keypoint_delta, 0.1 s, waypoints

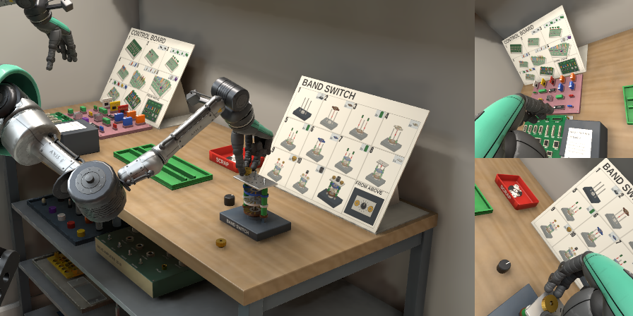R 24 549 1442, -1 100 -1, 49 1 87, 23, tips 14 28 124, 24 66 125, 6 67 125, -9 40 61, -21 40 55. L -479 397 1845, 0 100 0, -32 0 -95, 96, tips 15 12 123, 21 -106 124, 4 -106 125, -13 -107 122, -28 -104 102. Base. Camera 1525, 0 34 94, 100 -1 0

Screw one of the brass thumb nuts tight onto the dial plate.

R501500500514501501487501502t501504500i500496500m500496500r499500505l500500505 L500500500 B500500500
